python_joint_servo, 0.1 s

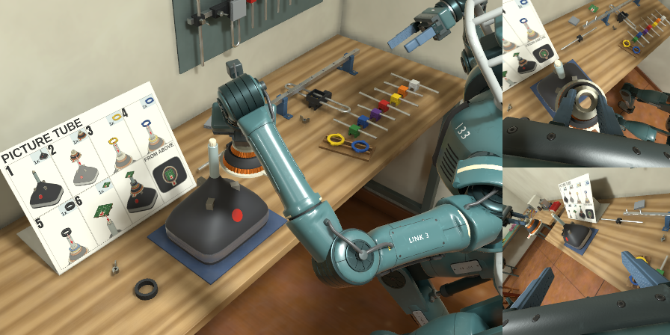R joints 31 68 32 140 -69 88 45, 306 -236 1111, 63 60 -50, 45 -80 -39, 110. L joints 97 53 -55 80 -68 100 -32, 504 260 1116, 22 -58 -79, -94 -34 -1, 33. Torso joints 274. Base. Camera 139 1076 1759, 31 -71 -63, -92 -39 -1
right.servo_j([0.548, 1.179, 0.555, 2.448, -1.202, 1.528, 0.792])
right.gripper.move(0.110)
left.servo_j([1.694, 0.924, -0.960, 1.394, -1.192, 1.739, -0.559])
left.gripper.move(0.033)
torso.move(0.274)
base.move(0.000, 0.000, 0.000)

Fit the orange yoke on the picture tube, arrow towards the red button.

right.servo_j([0.546, 1.174, 0.562, 2.448, -1.200, 1.533, 0.791])
left.servo_j([1.696, 0.925, -0.959, 1.397, -1.191, 1.739, -0.555])
left.gripper.move(0.000)
base.move(0.024, 0.029, -0.029)
